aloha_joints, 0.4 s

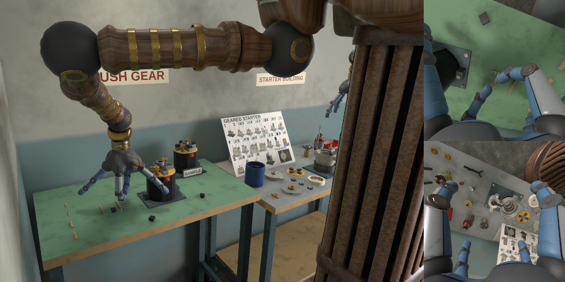R joints 107 65 -77 120 74 -113 -56, 389 -636 1060, 0 0 -100, 44 90 0, 195, tips 0 -110 179, 109 0 179, 0 109 179, -109 0 179. L joints 75 91 -122 109 79 -60 6, 540 484 857, 0 0 -100, -86 52 0, 21, tips 0 20 163, 146 0 157, 0 -20 163, -146 0 158. Torso joints 393. Base. Camera -393 791 1373, 77 -56 -31, -58 -81 3
[1.306, 1.585, -2.128, 1.903, 1.384, -1.040, 0.102, 0.11, 0.000, 0.020, 0.163, 0.146, 0.000, 0.157, 0.000, -0.020, 0.163, -0.146, 0.000, 0.158, 1.865, 1.143, -1.341, 2.103, 1.292, -1.967, -0.980, 1.00, 0.000, -0.110, 0.179, 0.109, 0.000, 0.179, 0.000, 0.109, 0.179, -0.109, 0.000, 0.179, 0.393, 0.000, 0.000, 0.000]

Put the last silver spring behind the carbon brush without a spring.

[1.292, 1.533, -2.163, 1.864, 1.324, -1.019, 0.096, 0.11, 0.000, 0.020, 0.163, 0.146, 0.000, 0.157, 0.000, -0.021, 0.163, -0.146, 0.000, 0.158, 1.865, 1.143, -1.341, 2.102, 1.292, -1.967, -0.980, 1.00, 0.000, -0.110, 0.179, 0.109, 0.000, 0.179, 0.000, 0.109, 0.179, -0.109, 0.000, 0.179, 0.393, 0.000, 0.000, 0.000]
